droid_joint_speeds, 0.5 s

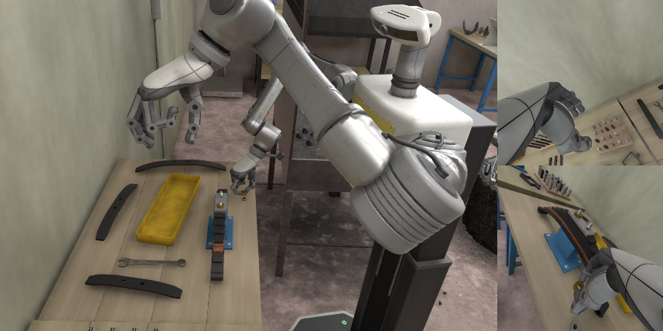R joints 8 91 -47 129 -149 30 -129, 363 -354 77, 0 0 -100, 93 37 0, 7, tips 17 35 122, 18 69 123, 7 48 69, -11 46 62. L joints 96 70 -51 111 85 -97 62, 621 233 623, 0 0 -100, -100 0 0, 49, tips 13 -18 134, 25 -83 135, 6 -83 135, -11 -44 71. Torso joints 814. Base. Camera 624 850 939, -19 -83 -52, -98 19 5

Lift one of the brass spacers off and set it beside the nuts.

[-0.25, -0.21, 0.09, -0.22, -0.14, -0.11, -0.13, 1.00, 0.000, 0.000, 0.000, 0.000, 0.000, 0.000, 0.000, 0.000, 0.000, 0.000, 0.000, 0.000, 0.00, 0.00, 0.00, 0.00, 0.00, 0.00, 0.00, 0.53, 0.000, 0.000, 0.000, 0.000, 0.000, 0.000, 0.000, 0.000, 0.000, 0.000, 0.000, 0.000, -0.001, 0.000, 0.000, 0.000]
